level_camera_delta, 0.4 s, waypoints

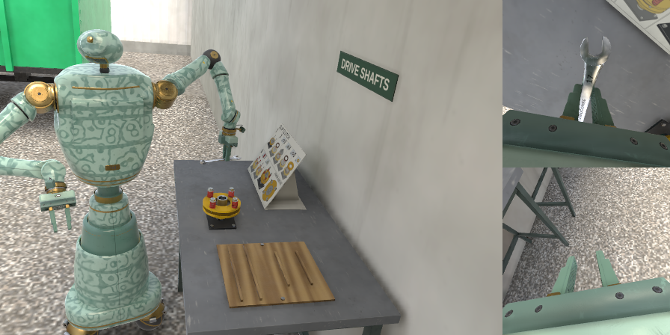R -567 814 1203, 35 70 -62, -87 0 -49, 33. L -48 773 1847, -3 100 -3, 49 -1 -87, 18. Base. Camera 890, 4 40 91, 100 -10 0

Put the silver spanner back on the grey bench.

R500501500 L472556646501523501482 B500500500
